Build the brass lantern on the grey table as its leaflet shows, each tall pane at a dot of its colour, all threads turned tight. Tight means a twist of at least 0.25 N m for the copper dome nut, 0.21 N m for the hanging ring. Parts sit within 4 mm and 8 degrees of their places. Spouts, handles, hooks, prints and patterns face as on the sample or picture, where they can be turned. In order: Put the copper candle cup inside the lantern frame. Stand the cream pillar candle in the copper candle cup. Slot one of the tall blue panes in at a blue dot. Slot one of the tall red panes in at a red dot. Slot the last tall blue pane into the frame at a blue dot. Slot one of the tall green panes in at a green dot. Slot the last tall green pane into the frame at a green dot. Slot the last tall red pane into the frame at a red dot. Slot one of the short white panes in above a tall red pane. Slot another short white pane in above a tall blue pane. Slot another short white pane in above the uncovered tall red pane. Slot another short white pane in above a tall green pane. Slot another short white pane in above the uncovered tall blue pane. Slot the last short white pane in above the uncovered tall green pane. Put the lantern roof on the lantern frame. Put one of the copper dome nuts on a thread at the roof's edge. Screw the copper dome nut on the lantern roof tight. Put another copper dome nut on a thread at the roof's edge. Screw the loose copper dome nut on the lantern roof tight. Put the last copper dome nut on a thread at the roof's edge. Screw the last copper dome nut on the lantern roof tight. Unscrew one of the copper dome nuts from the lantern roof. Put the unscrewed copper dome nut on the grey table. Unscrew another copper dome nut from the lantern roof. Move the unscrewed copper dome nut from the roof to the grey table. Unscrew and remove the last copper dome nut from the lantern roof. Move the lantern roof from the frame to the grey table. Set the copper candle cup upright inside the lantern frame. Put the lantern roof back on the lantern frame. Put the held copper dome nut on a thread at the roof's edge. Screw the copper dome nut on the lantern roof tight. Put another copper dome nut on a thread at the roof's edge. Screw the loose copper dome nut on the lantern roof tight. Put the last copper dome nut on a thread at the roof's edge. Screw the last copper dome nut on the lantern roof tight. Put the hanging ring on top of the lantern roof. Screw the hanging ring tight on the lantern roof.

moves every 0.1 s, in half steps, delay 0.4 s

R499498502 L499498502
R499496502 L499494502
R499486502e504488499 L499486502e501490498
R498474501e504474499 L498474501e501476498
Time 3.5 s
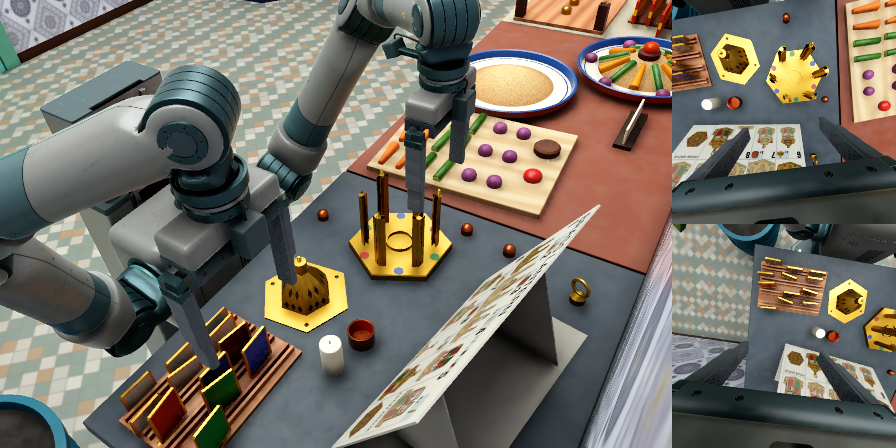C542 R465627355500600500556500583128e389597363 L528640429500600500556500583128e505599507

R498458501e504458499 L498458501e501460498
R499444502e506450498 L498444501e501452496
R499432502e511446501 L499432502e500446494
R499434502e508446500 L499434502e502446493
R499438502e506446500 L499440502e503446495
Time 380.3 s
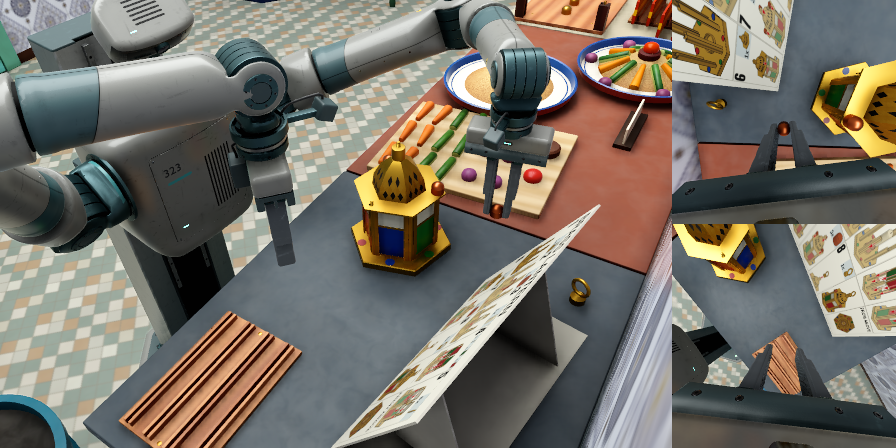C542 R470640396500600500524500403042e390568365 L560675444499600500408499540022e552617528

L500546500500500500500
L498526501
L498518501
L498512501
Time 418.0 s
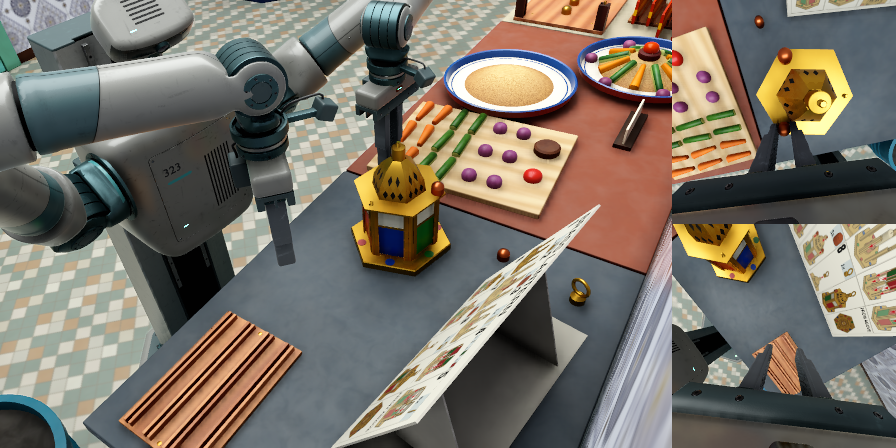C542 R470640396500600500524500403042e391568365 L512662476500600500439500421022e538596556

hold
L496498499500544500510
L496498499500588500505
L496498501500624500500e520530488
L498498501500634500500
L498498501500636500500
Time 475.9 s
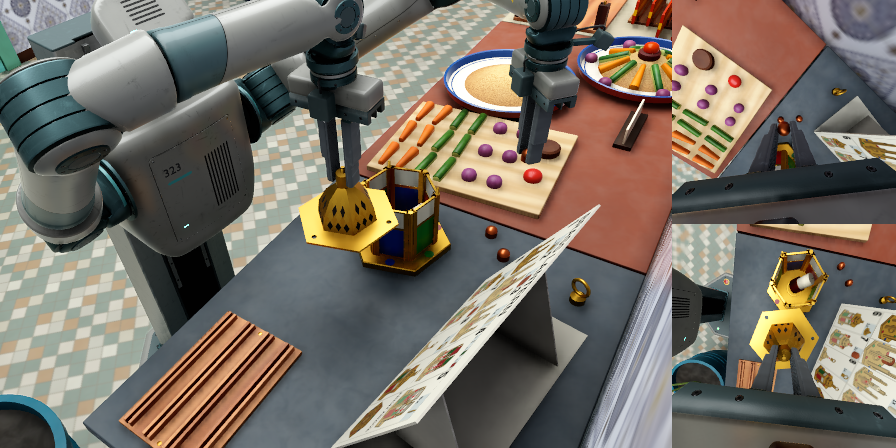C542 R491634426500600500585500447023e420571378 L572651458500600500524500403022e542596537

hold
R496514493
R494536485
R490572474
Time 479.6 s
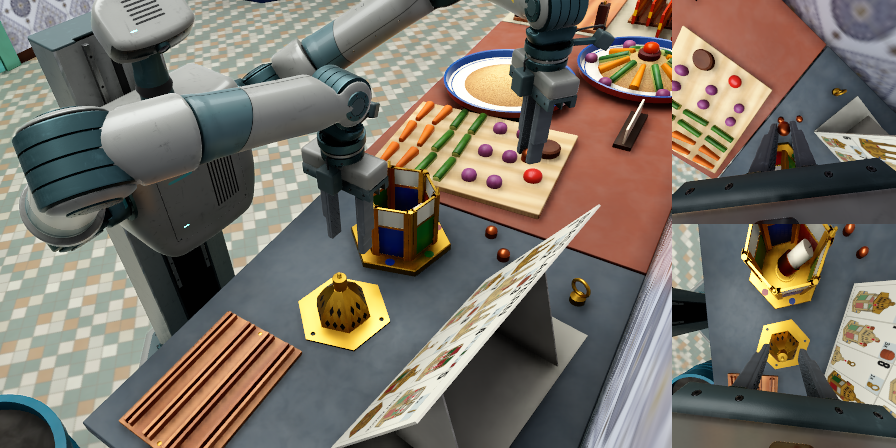C542 R493662422499600500576500435053e426579373 L572651458500600500524500403022e542596537

R545488562499546502500e545490579
R545486564501548502500e544492581
R545486564500548500500e543498579
R542488561498548501500e540502576
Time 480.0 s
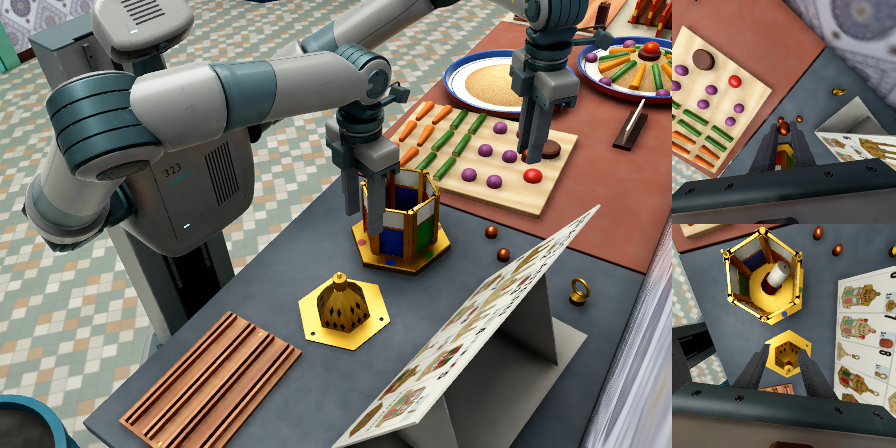C542 R500658432497600499552500415053e434575387 L572651458500600500524500403022e542596537

R541490557498546501500e540506574
R538492554498546501500
R534496548501546502500
R531498545501544502500
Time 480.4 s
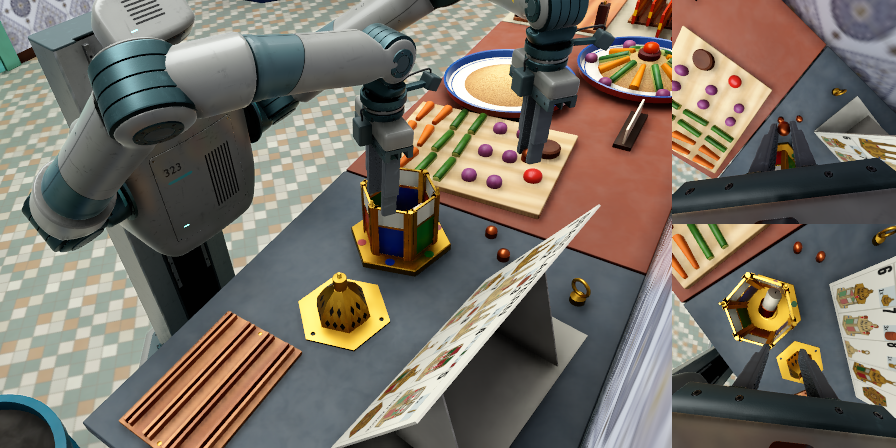C542 R507657441495600499530501405053e439574397 L572651458500600500524500403022e542596537

R529502544500538500500e535522544
R526512540498524501500e539534528
R522520533e541542511
R514518521500504500500e532536501
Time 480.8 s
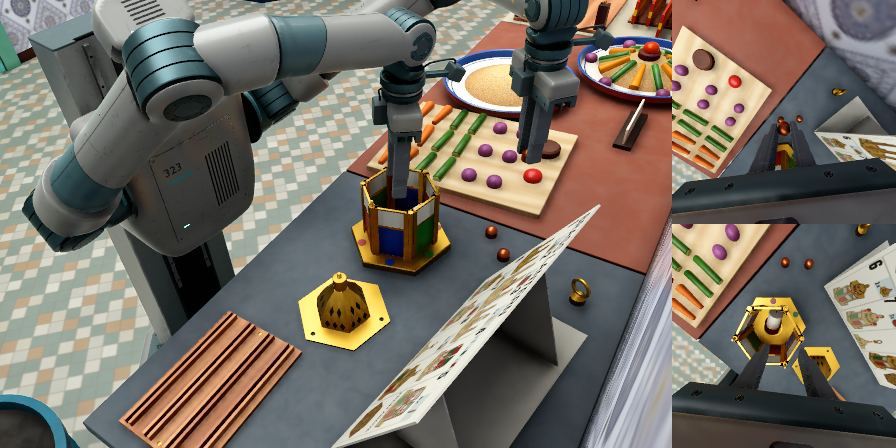C542 R514656451494600500504500400053e445574409 L572651458500600500524500403022e542596537

hold
hold
R496498501
hold
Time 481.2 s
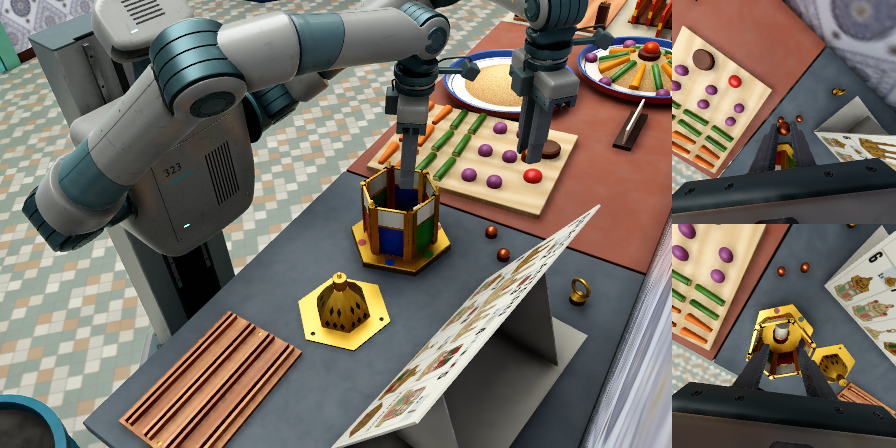C542 R519657457493600500487499401053e450578415 L572650458500600500524500403022e542596537

hold
R496512499
R492530500
R490552501
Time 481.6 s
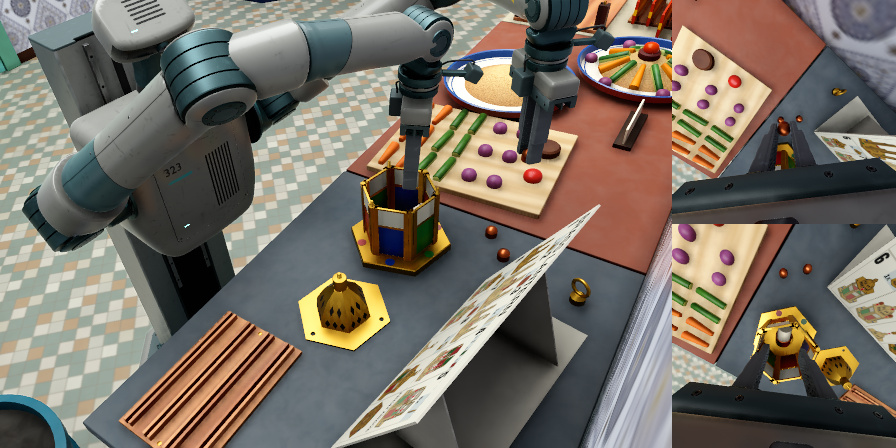C542 R520659459493600500486499401053e452580414 L572651458500600500524500403022e542596537

R490568501
R492578502
R492580502
R492574500
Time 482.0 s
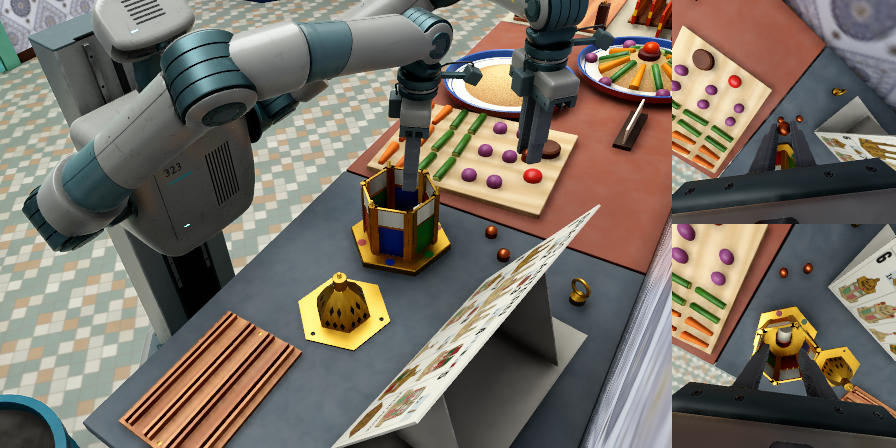C542 R520661459493600500486499401053e452581414 L572651458500600500524500403022e542596537

R492566500
R492556500
R494548500
R494540502
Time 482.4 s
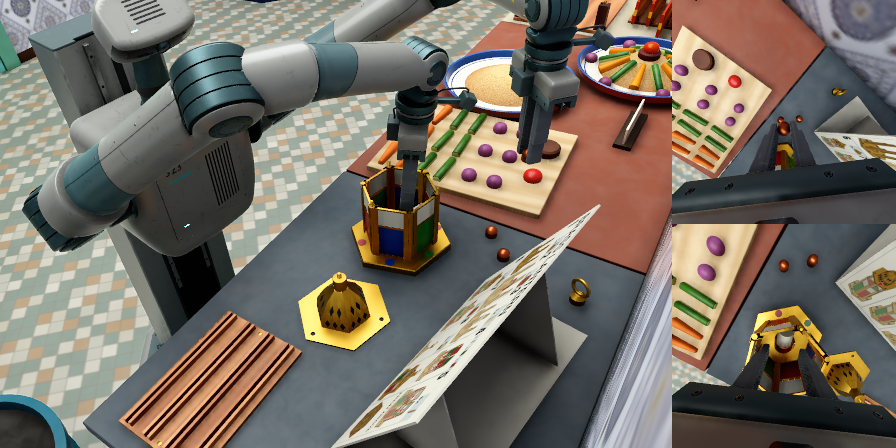C542 R519674459493600500486499401053e456586412 L572651458500600500524500403022e542596537

R494534500
R496522499
R496512499
hold
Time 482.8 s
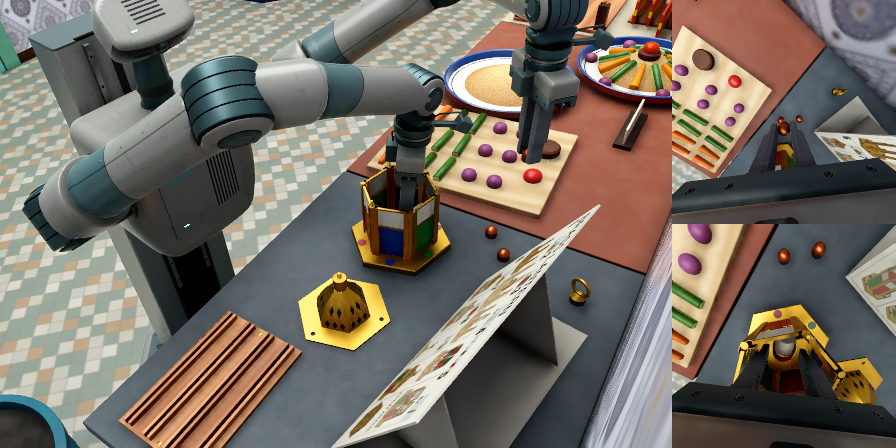C542 R518683459493600500486499401053e457588411 L572651458500600500524500403022e542596537

hold
R498498501502500499487
hold
hold
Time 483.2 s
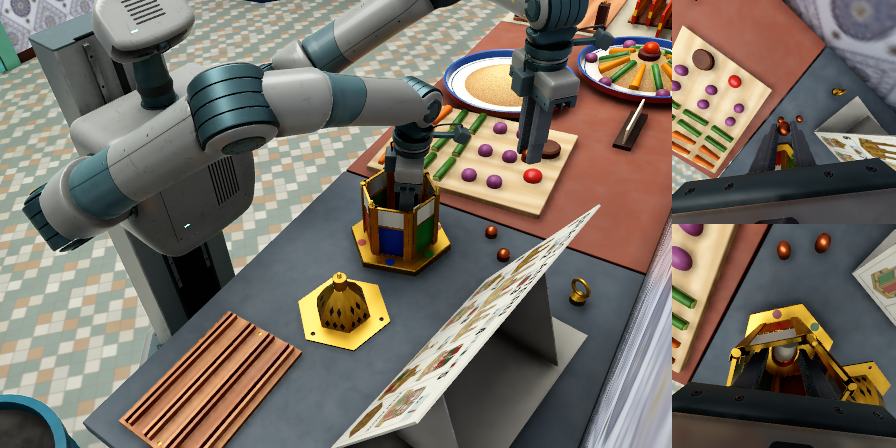C542 R518688459493600500486500401053e458590411 L572651458500600500524500403022e542596537

R498498501500500500500
hold
hold
hold
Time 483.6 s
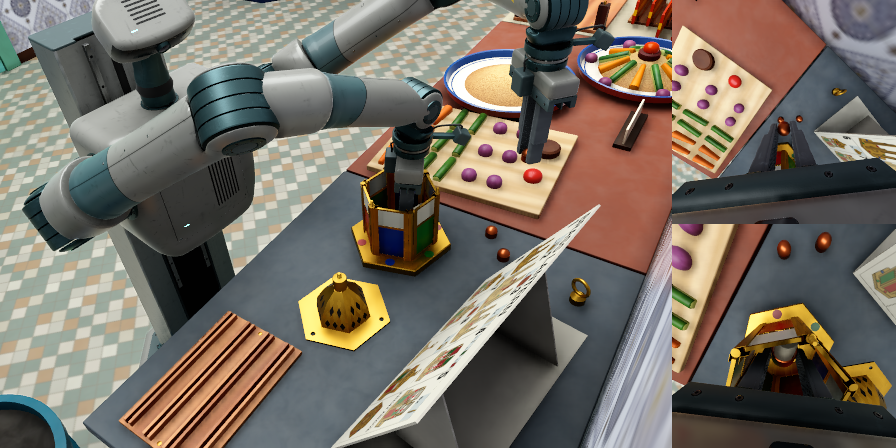C542 R518688459493600501486500401045e458590410 L572651458500600500524500403022e542596537

hold
hold
R499498498
hold
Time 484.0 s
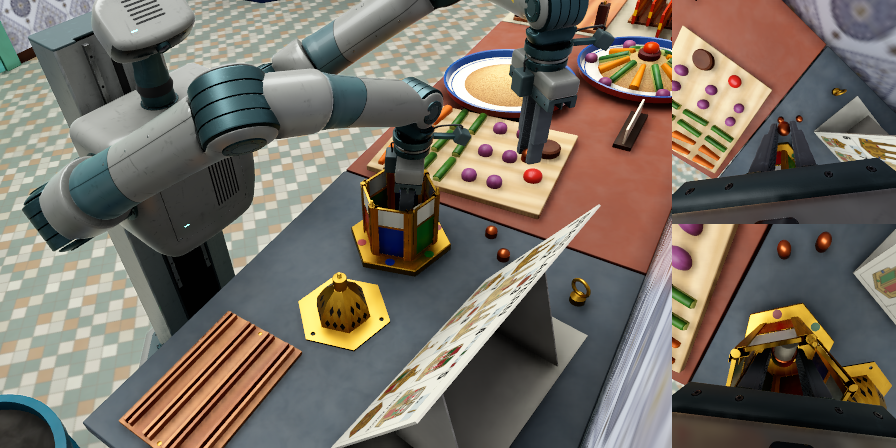C542 R518688459493600501486500401045e458590411 L572651458500600500524500403022e542596537

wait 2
Re511526478
Re518548460
R498498501e523564448
Re525572449
Re524574454
Re523578458
